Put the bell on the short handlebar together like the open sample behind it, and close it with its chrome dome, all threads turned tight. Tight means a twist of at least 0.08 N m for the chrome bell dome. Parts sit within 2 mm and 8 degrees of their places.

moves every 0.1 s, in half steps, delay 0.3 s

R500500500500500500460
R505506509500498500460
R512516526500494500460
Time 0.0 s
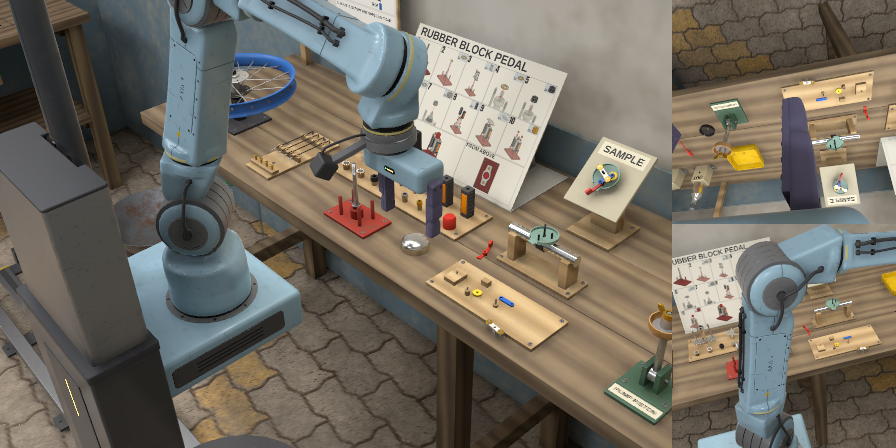C534 R507646471500600500437500578072e449587527

R521532547499486498460
R528546566499476498468
R534554580499466498500
R536556583498458497500
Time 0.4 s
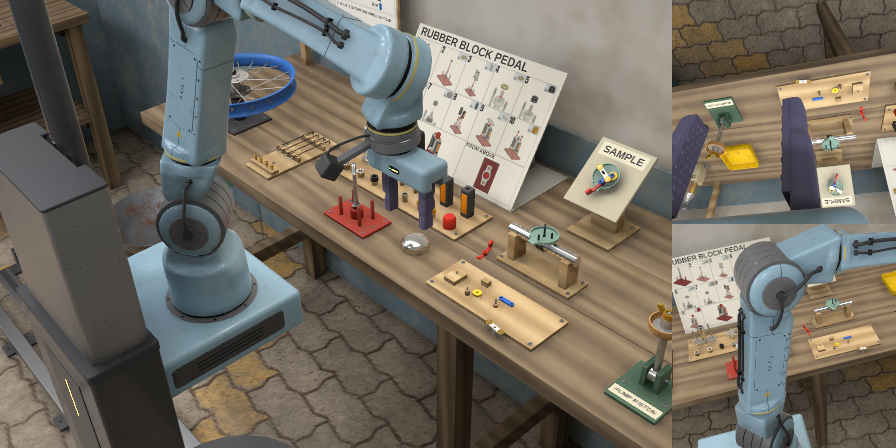C534 R510650477500600500433501574038e448586528

R536556583496454495500
R537556585496454495500
R536556583496454498500
R536556583496452498500
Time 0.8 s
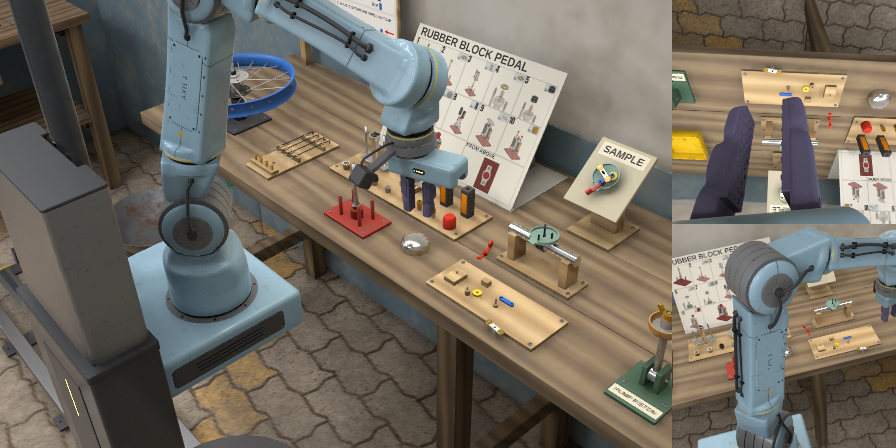C534 R518662494503600498414503550020e448586532

R538558582496452498500
R539558584496452498500
R538556582495454496500
R539556584495454496500
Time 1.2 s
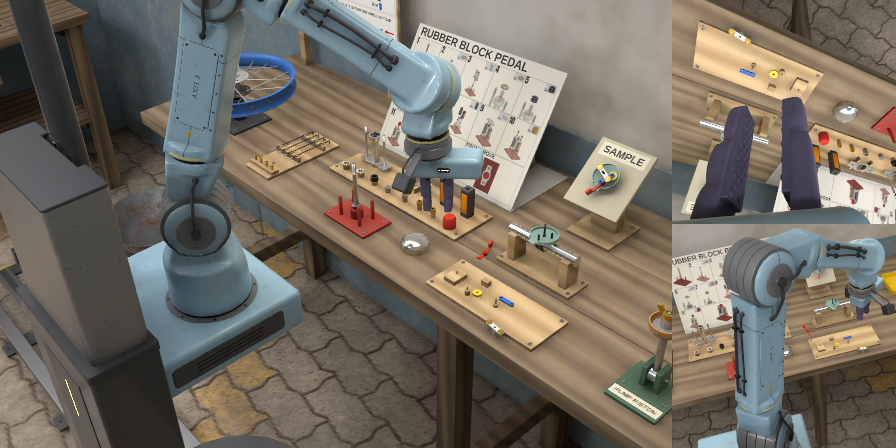C534 R525673511505600496402505521020e452587534

R538556582496454498500
R538556582496454498500
R538556582493454498500
R539558584493452498500
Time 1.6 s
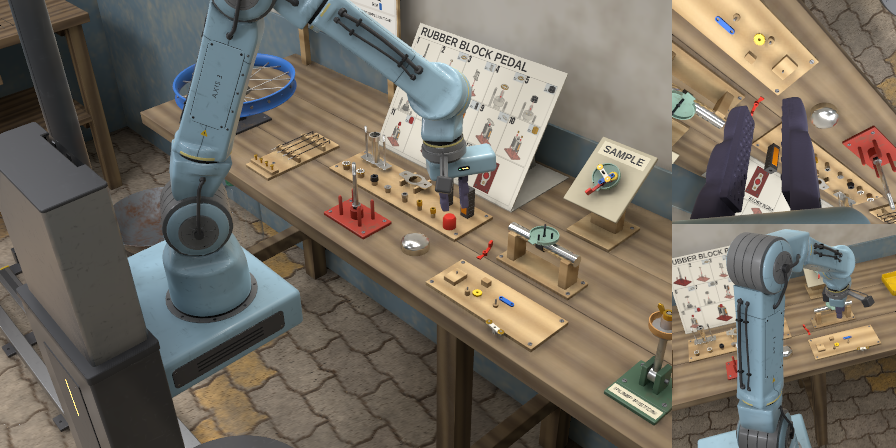C534 R535688531508600495402507480020e464591541

R542558584494452499500
R541556582494452499500
R541556582492454499500
R541558582492456499500
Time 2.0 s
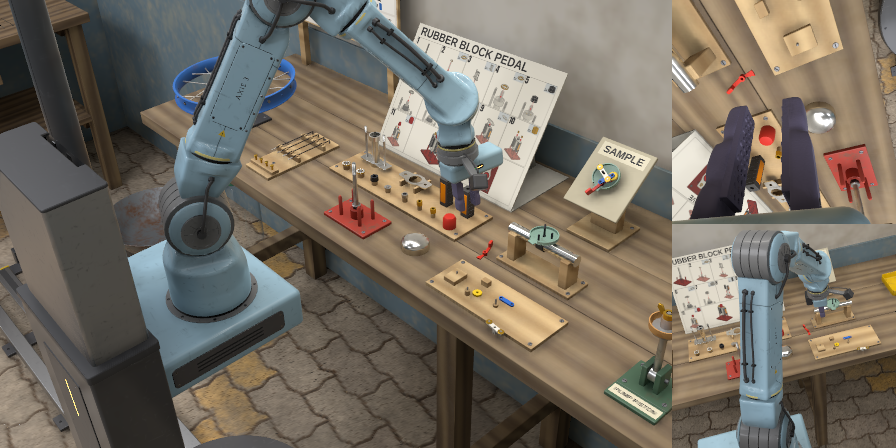C534 R544700549511599493416505446020e476598549

R536568573494460499500
R532582558494464499500e555558546
R524586537496476498500
R515582516497488500500
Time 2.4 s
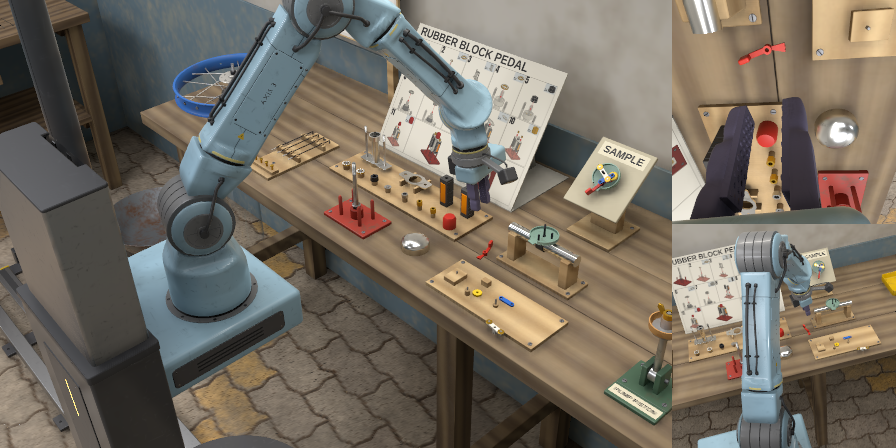C534 R553714567513599491438501421020e488608558

R507562500
R503540498
R502518499
hold
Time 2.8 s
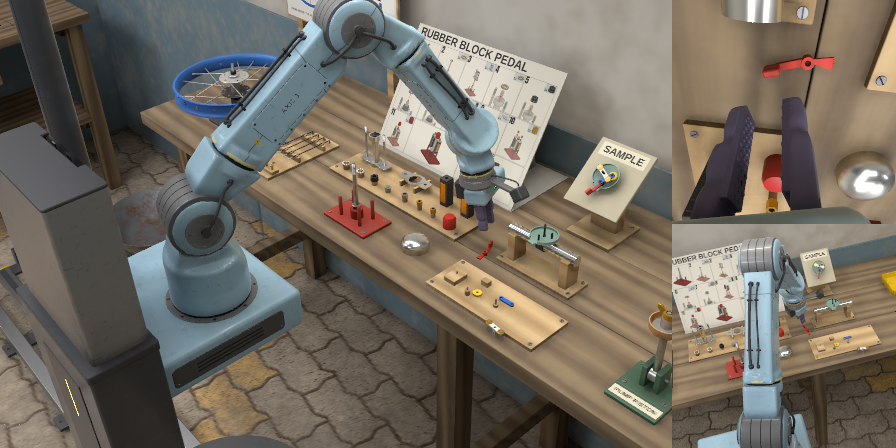C534 R557731572514599490448499414020e498619564

hold
hold
R505512496
R510522493
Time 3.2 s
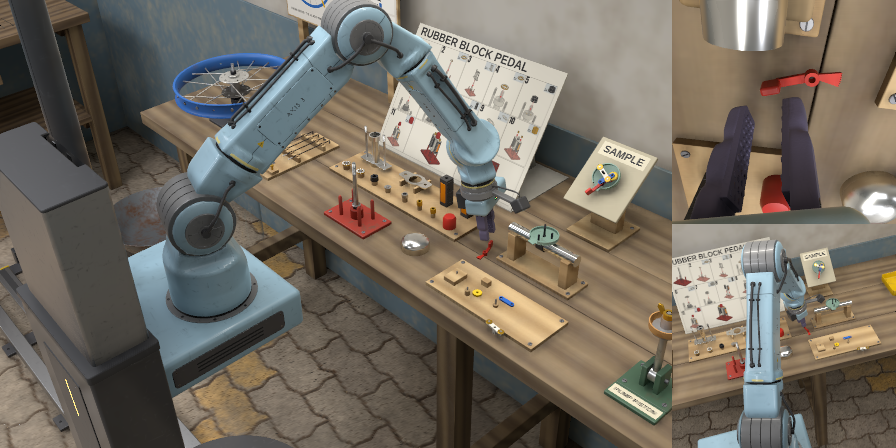C534 R557733572515598491448499414020e499620565

R509520495
R504512499500500497500
R501506502
R500502500500500500500
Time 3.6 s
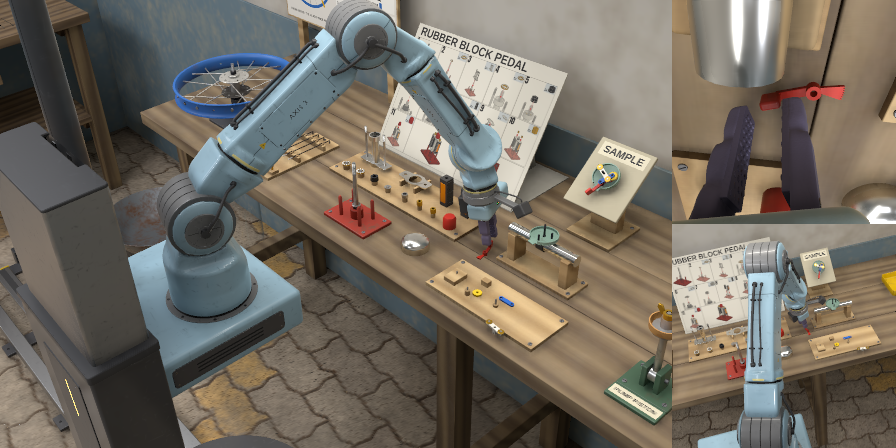C534 R558737571514598490448499415020e501623564

R500500500
R500500500500500500490
hold
hold
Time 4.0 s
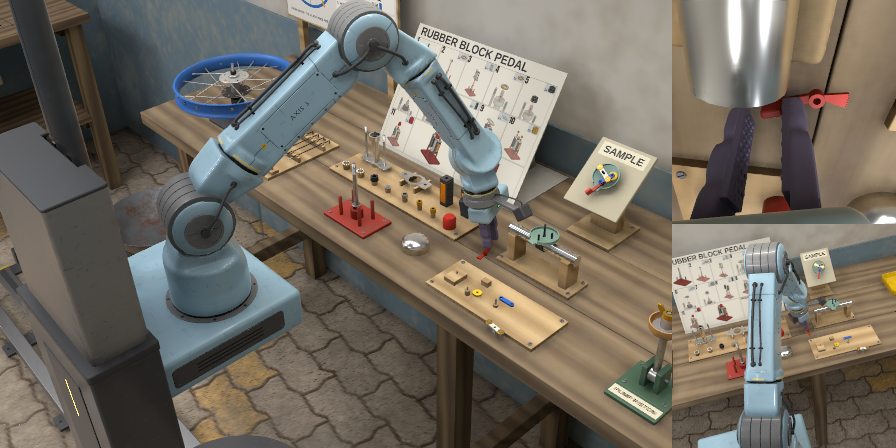C534 R558737571515598491448500415020e501623565

R500500500500500500496
hold
hold
R500484500
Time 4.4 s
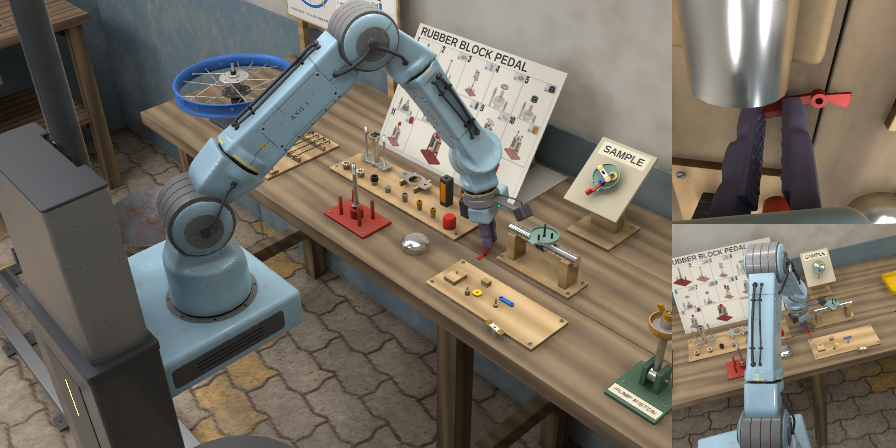C534 R558737571515598491448500415012e501623565

R502466499
R505446496
R510432493500504500500
R513434487506524501500
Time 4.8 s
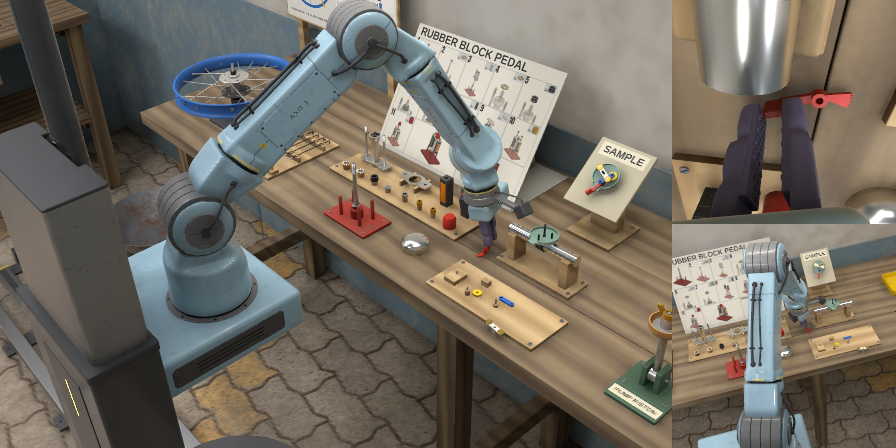C534 R558734571516598491448500414012e500621564

R517448487510546500500
R518462484513564500500e488490501
R515470483514574499500
R512474483514580499500
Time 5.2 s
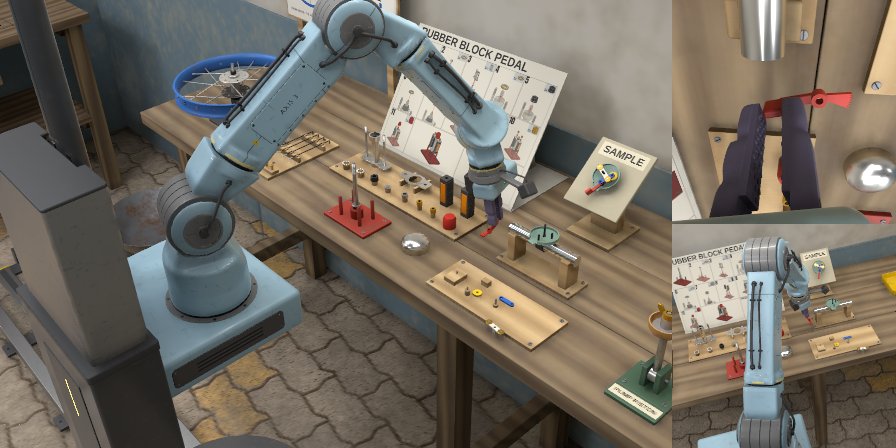C534 R561720568514599492433504426012e495615560

R510478480514580502500
R511478479514582502500
R510480477514582502500
R507482477512582503500
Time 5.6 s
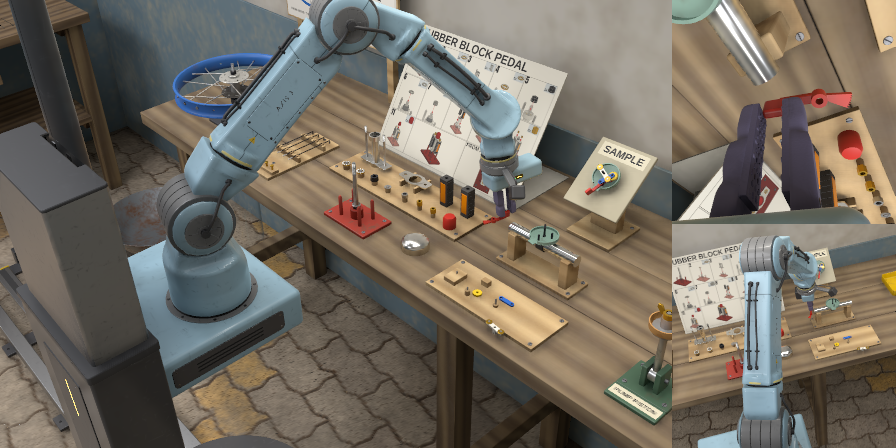C534 R564714564511599496403509476012e494614561

R506482478511582504500
R505482476511582504500e500504513
R503484475510582507500
R503488478509580508500
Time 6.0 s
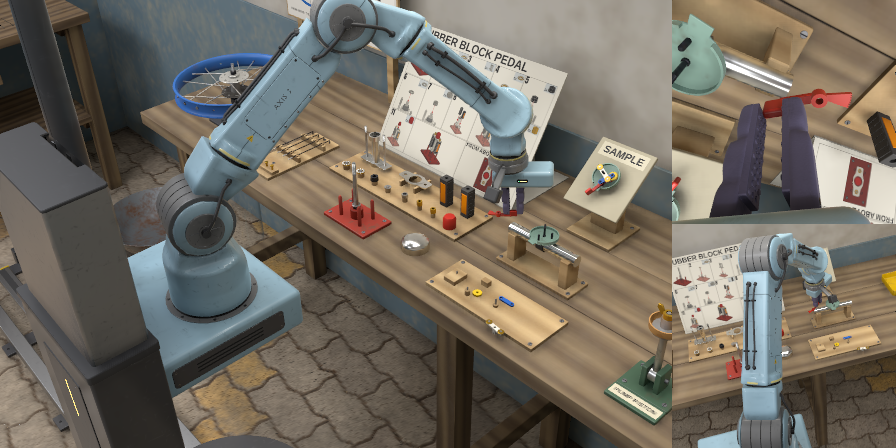C534 R566710560507600500408507538012e494614561

R503490478509582508500
R501490479509584508500
R501490482507582510500
R502494483506580511500
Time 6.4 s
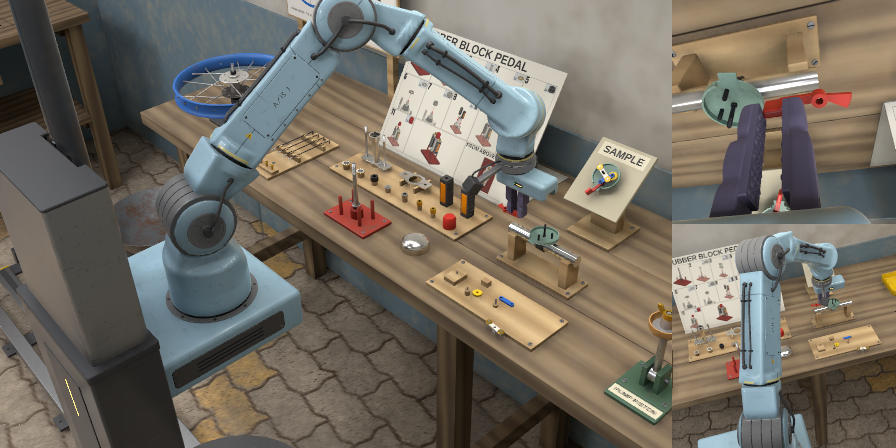C534 R566707554504600504448498586012e494615564

R502496483506582511500e509518518
R502496486507582512500e510520520
R501496489505582514500
R504498489504580515500
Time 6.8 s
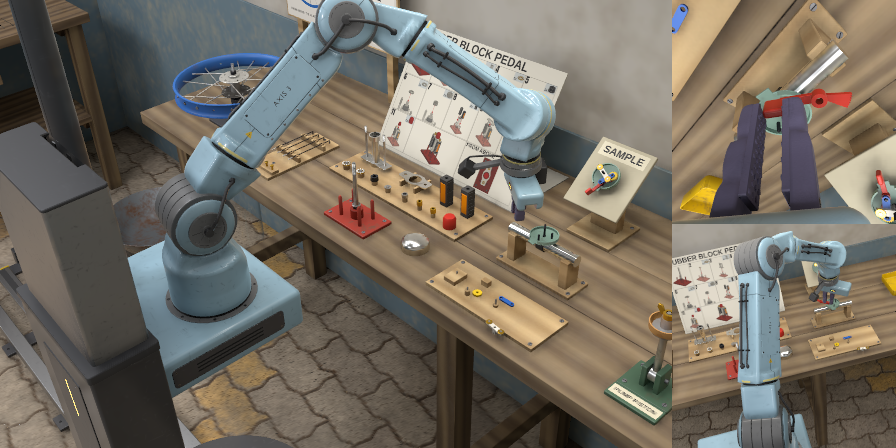C534 R566705551501600508501492600012e495617565

R505500491504582515500
R508502494502580516500
R510502493502578516500
R517512489501564512500
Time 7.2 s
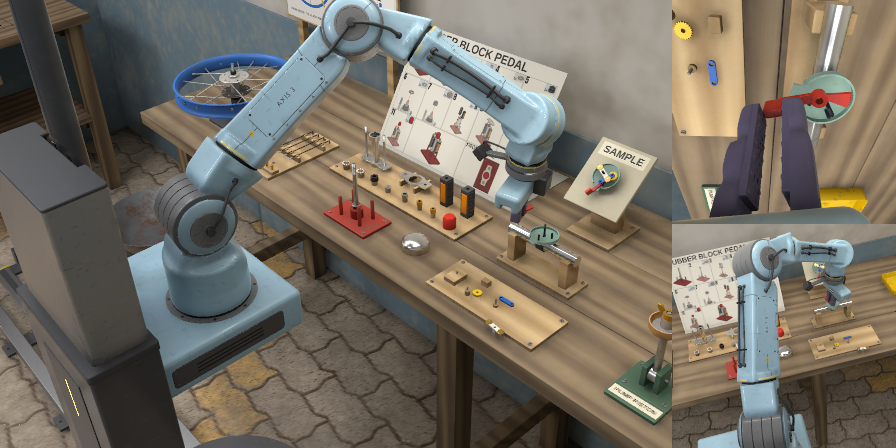C534 R567705548497599513567492574012e499623570

R519522485502544509500
R514524489499524506500
R506518495e512520506
R500510500500500500500
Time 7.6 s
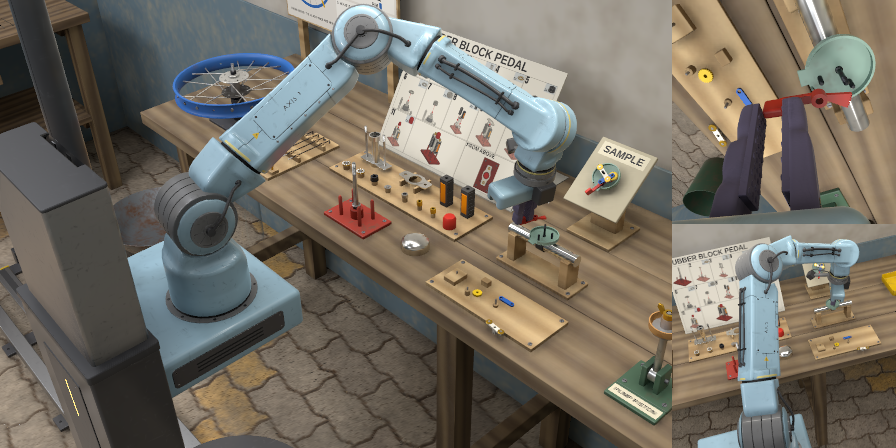C534 R570707546494598516594500535012e504630571

hold
hold
hold
R500512503
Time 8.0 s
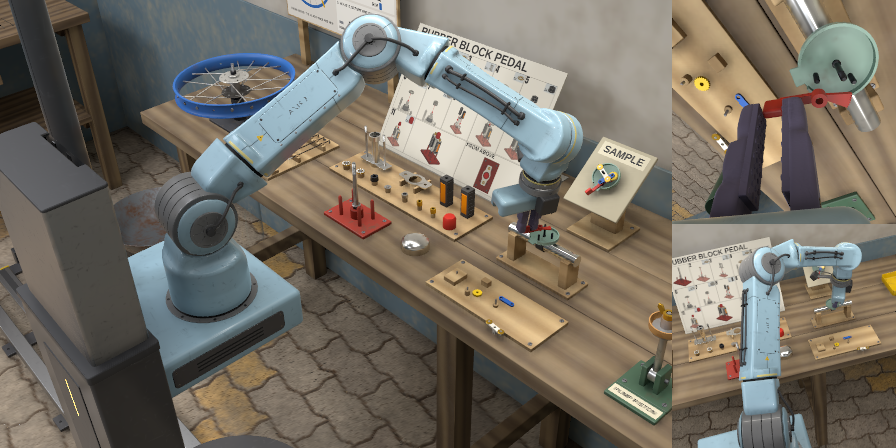C534 R571710546494598516595500532012e505632572

R501522504502500499500
R501522504
R501512502
R501506502
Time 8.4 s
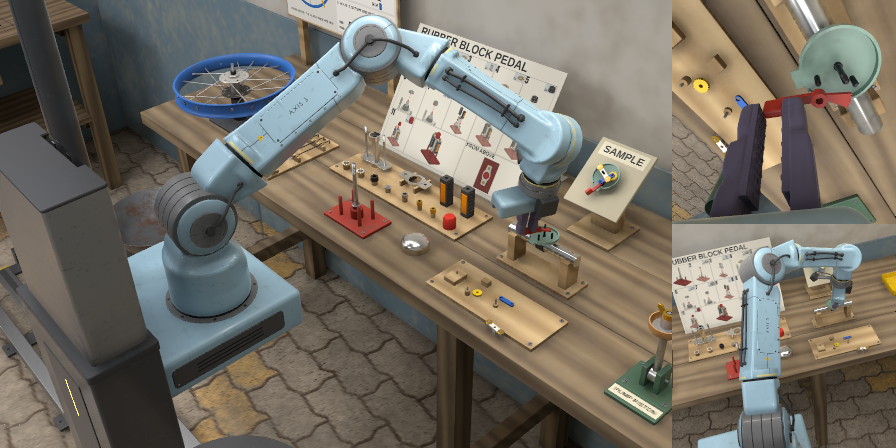C534 R571711546494598517595500532012e505633572

hold
hold
hold
R499508498
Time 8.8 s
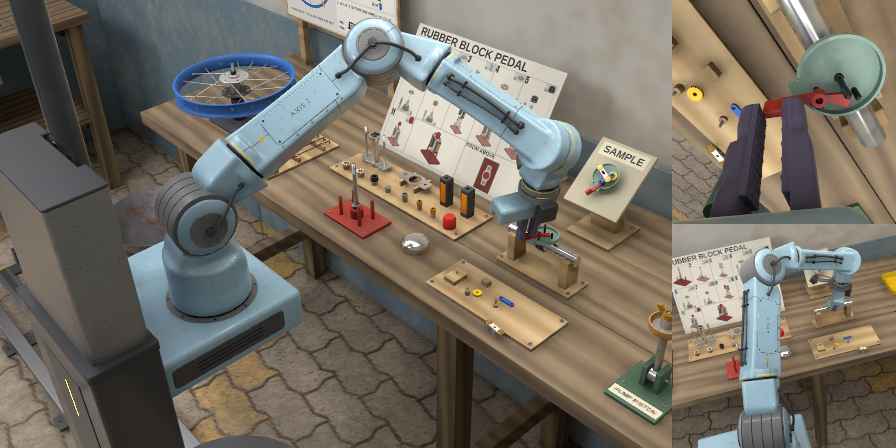C534 R571714546495598517595500532012e506634572

R499514498498500501510
R500512500498500501505
hold
hold
hold
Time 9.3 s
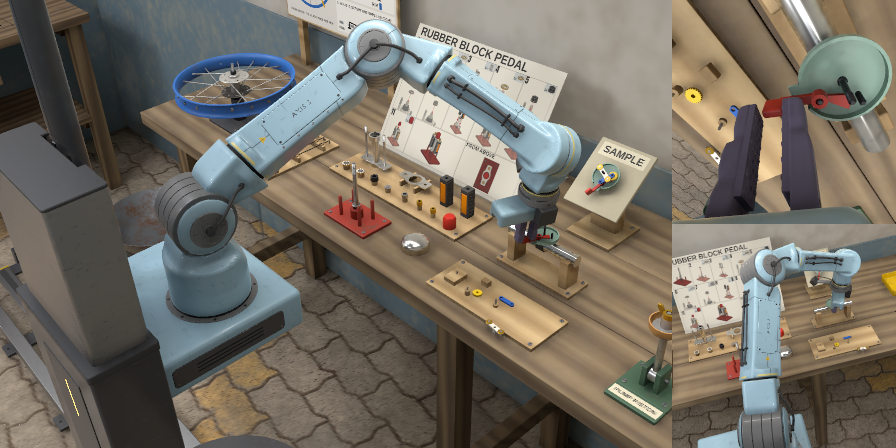C534 R571716546494598516595500532017e507635573

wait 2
R503496500
R503478500
R496460498500498500500
R469454486498488497500
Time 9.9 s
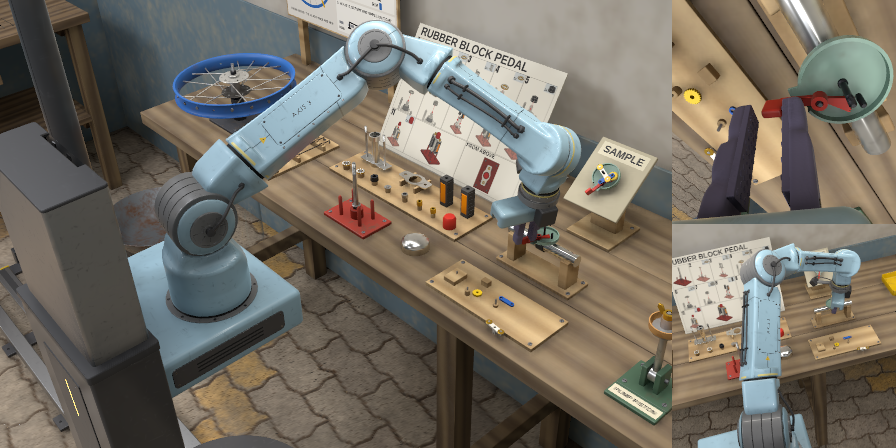C534 R571716546494598516595500532017e507635573

R440464471492476493507
R420496461490468490500e451446512
R418532459488464491500
R432566467488462494500
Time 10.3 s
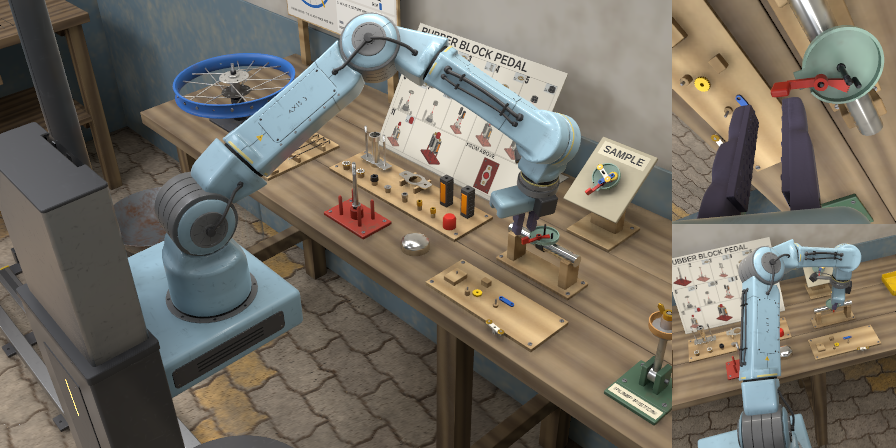C534 R567708544495599514593499538017e500626572

R449586476488462494500
R476592488489470496500
R490586497490478497500
R497560500
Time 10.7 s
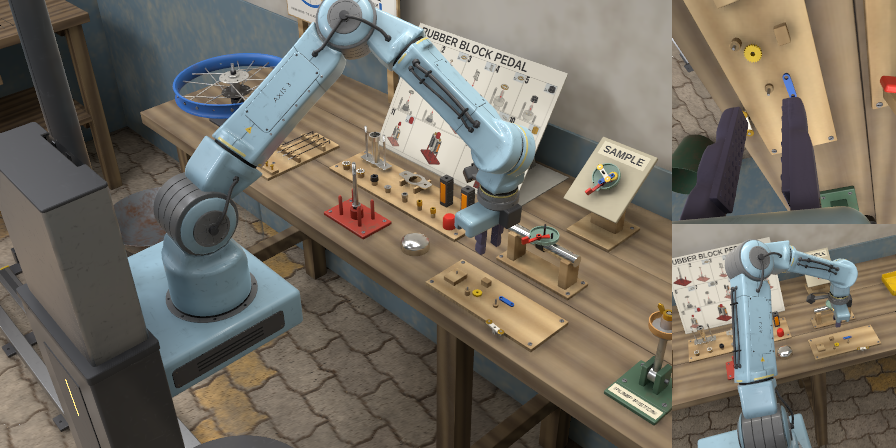C534 R551717537499600506579498562024e497623574

R497536500
R499516498
hold
hold
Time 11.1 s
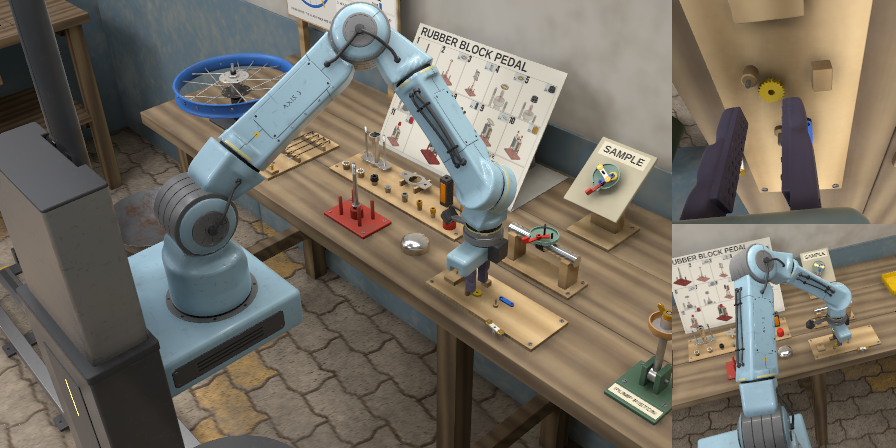C534 R549732536500600500570500572024e501628575

hold
R502504503
R504508505
R500510503
R497506500
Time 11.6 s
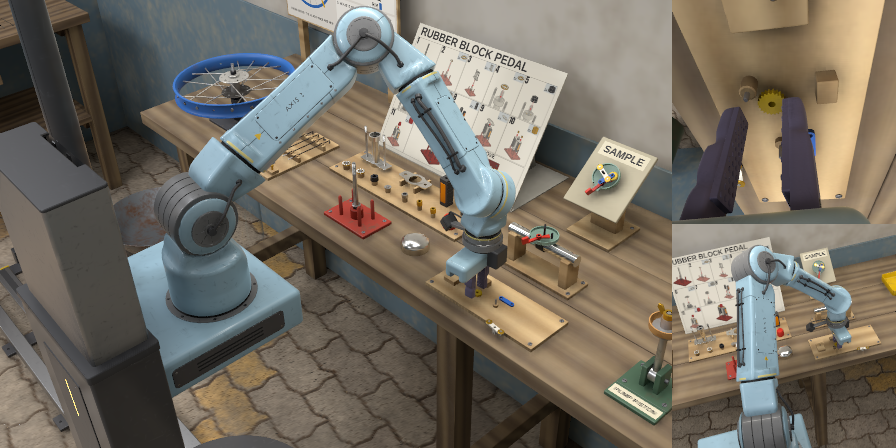C534 R549734536500600500570500571024e502629575

R499502498
hold
R500500500500500500491
hold
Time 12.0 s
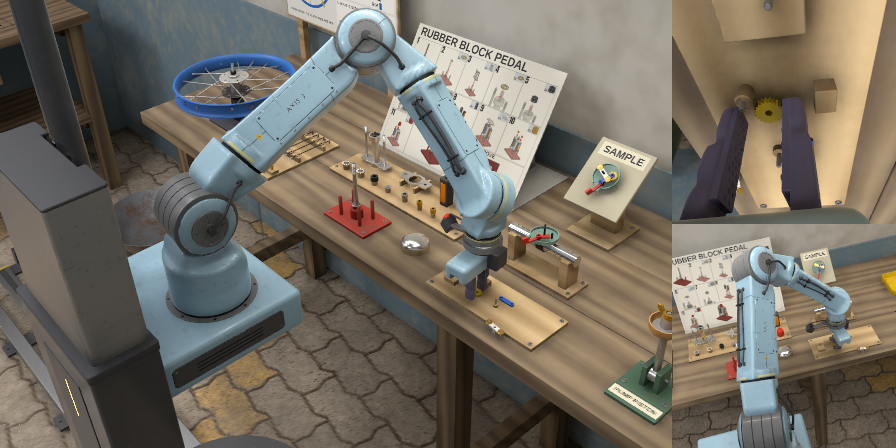C534 R549736536500600500570500571024e502630575

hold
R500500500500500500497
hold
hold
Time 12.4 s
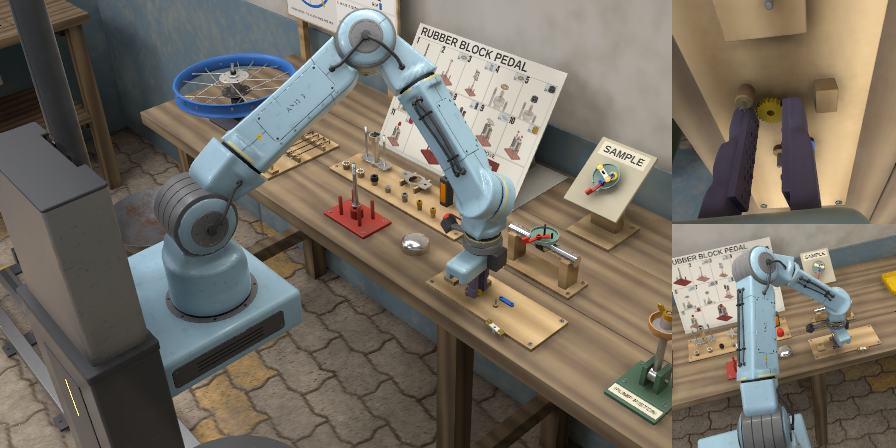C534 R549736536500600500570500571017e502630575

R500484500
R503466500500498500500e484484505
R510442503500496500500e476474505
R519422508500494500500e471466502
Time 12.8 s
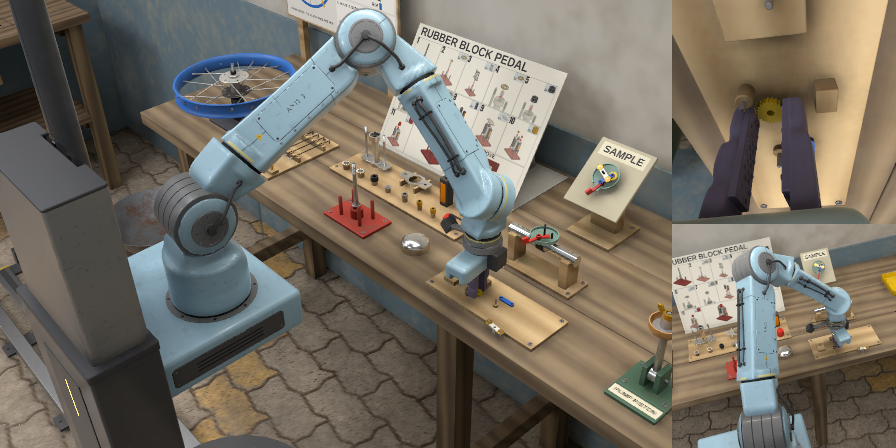C534 R549735536500600500570500571017e502630575

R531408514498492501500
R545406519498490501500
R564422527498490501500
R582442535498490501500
